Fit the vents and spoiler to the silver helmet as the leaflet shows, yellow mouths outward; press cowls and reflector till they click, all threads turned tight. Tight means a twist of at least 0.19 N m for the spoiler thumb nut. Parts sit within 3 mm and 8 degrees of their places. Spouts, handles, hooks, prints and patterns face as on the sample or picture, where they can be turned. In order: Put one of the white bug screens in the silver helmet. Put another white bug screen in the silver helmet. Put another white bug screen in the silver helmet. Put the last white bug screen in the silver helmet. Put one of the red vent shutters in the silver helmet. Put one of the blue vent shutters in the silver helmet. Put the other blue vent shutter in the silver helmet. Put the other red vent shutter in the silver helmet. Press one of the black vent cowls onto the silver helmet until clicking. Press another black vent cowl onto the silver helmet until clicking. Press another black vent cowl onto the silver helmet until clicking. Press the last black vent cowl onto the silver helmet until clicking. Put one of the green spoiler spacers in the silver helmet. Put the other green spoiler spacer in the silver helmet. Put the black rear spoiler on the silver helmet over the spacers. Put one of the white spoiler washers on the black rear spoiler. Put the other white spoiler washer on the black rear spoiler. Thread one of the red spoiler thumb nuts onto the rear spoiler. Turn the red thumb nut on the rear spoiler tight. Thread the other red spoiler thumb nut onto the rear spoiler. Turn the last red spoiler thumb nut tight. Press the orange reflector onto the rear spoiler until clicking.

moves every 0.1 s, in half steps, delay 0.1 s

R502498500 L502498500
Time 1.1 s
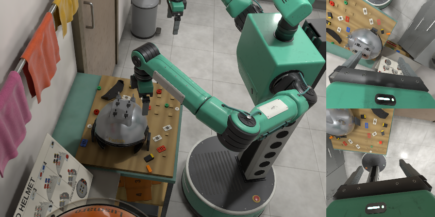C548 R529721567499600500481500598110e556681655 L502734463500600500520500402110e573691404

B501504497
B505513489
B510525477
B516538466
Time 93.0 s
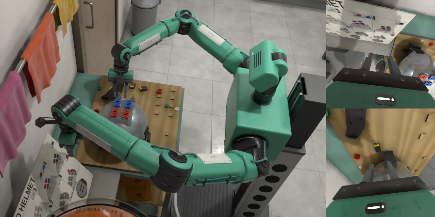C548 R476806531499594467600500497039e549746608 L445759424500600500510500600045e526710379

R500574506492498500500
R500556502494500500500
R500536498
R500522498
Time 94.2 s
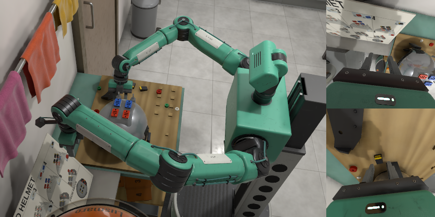C548 R475820531499593463600500498039e549755609 L445759424500600500510500600045e526710379

hold
hold
hold
R500512496498498500500
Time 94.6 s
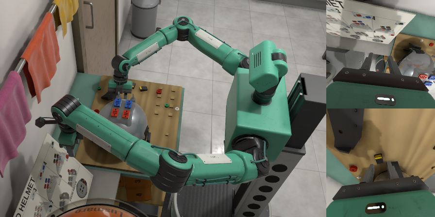C548 R475820531499593463600500498039e548755609 L445759424500600500510500600045e526710379

R496524492
R496532490
R500530492
R502522494
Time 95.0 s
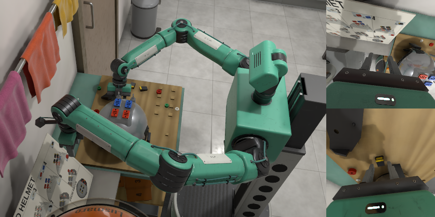C548 R474826529500593462600500499039e547758607 L445760424500600500510500600045e526710379

R502510498
hold
hold
R502498500500500500476
hold
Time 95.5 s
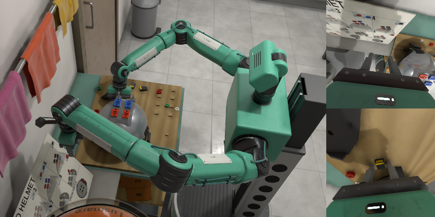C548 R474828529500593462600500499039e547759607 L445759424500600500510500600045e526710379

hold
hold
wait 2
R502486502
R502468506
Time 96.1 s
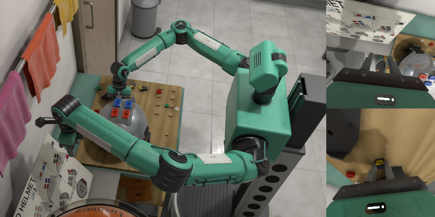C548 R474828529500593462600500499025e547759607 L445759424500600500510500600045e526710379

R502442508500500502500
R504420508e504462504
R506400502e506448502
R506388494
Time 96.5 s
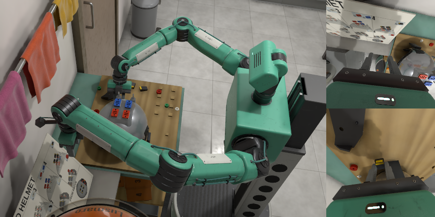C548 R474815530499593462600500498025e549751609 L445759424500600500510500600045e526710379

R506386486
R505384480500500500500
R507388474500502500500
R507390466500504500500
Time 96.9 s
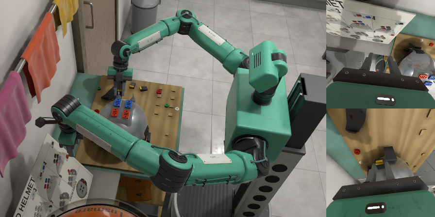C548 R476791527499593462600501498025e549741607 L445759424500600500510500600045e526710379

R507394456500504500500e487448468
R504400448500504500500e483448461
R504412434500504500500e478450451
R504424424500506500500
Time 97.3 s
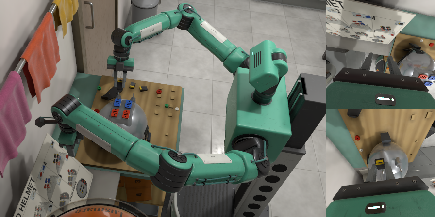C548 R476770517498593462600501495025e546729600 L445759424500600500510500600045e526710379

R503444414500506500500
R503466414500504500500
R504490424500504500500
R502506438
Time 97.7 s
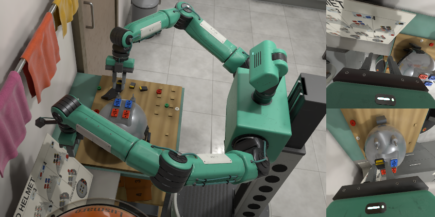C548 R477760500497593463600500492025e541724588 L445759424500600500510500600045e526710379

R503516458498502500500
R503520476
R502518492
R504514498
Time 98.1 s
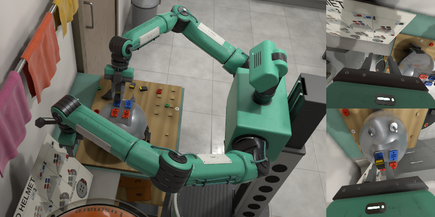C548 R477763491496593462600500490025e538725584 L445760424500600500510500600045e526710379

R504508502
hold
hold
hold
